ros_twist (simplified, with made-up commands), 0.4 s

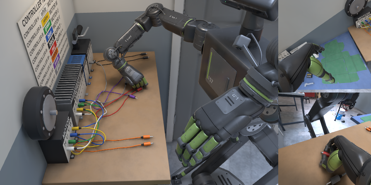R 272 -376 859, -37 -19 -91, -46 89 0, 3, tips 18 34 106, 19 58 107, 6 46 62, -10 43 56, -22 42 50. L 329 333 1232, 0 0 -100, -100 0 0, 96, tips 15 12 123, 21 -106 124, 4 -106 125, -13 -107 122, -28 -104 102. Base. Camera 540 620 1634, -19 -76 -63, -96 26 -2

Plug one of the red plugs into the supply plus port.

right_twist: {linear: {x: 0.003, y: 0.000, z: 0.038}, angular: {x: 0.00, y: 0.00, z: 0.00}}
right_gripper: {position: 0.008}
right_thumb: {thumb_x: -0.002, thumb_y: -0.029, thumb_z: 0.009}
right_index: {index_x: -0.004, index_y: 0.028, index_z: 0.011}
right_middle: {middle_x: 0.000, middle_y: 0.000, middle_z: 0.000}
right_ring: {ring_x: 0.000, ring_y: 0.000, ring_z: 0.000}
right_little: {little_x: 0.000, little_y: 0.000, little_z: 0.000}
left_twist: {linear: {x: 0.001, y: -0.001, z: 0.000}, angular: {x: 0.00, y: 0.00, z: 0.00}}
left_gripper: {position: 0.096}
left_thumb: {thumb_x: 0.000, thumb_y: 0.000, thumb_z: 0.000}
left_index: {index_x: 0.000, index_y: 0.000, index_z: 0.000}
left_middle: {middle_x: 0.000, middle_y: 0.000, middle_z: 0.000}
left_ring: {ring_x: 0.000, ring_y: 0.000, ring_z: 0.000}
left_little: {little_x: 0.000, little_y: 0.000, little_z: 0.000}
cmd_vel: {linear: {x: 0.000, y: 0.000}, angular: {z: 0.000}}
